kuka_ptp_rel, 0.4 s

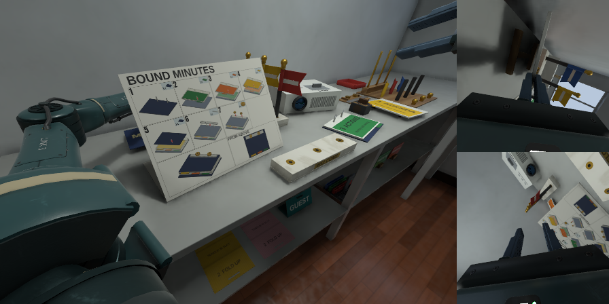R joints 121 18 -97 70 -50 34 104, 592 89 333, 46 82 -36, -55 -6 -83, 40. L joints 97 84 -102 61 -37 32 35, 561 663 77, 91 -4 -41, 41 -1 91, 7. Torso joints 186. Base. Head 43 34. Camera 94 61 353, 60 57 -56, 69 -73 0

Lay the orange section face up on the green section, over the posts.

R: PTP_REL {A1 -0.02, A2 -0.06, A3 0.00, A4 -0.07, A5 0.00, A6 0.02, A7 -0.01}
L: PTP_REL {A1 3.66, A2 3.67, A3 2.14, A4 7.85, A5 -9.30, A6 -2.21, A7 8.65}
L: GRIP(0.1)
